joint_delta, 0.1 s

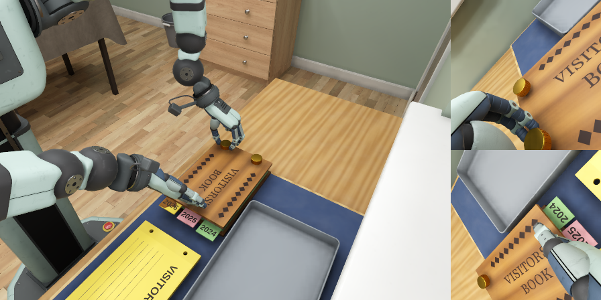R joints 92 8 59 105 7 28 79, 435 179 146, 19 98 -3, 33 -9 -94, 26, tips 47 87 62, 22 121 81, 4 129 86, -15 121 82. L joints 124 20 -24 130 -25 42 -25, 395 341 71, 0 -1 -100, -98 -22 0, 23, tips 13 -22 105, 20 -58 106, 5 -58 105, -8 -34 56. Torso joints 732. Base. Camera 717 -154 595, -40 61 -68, 84 55 1

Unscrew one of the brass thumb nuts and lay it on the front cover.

R496500498497499496499503t500500500i500501499m497506492r500500500 L500488515505541512556483t501488497i499507498m500504499r500500497 B500500500
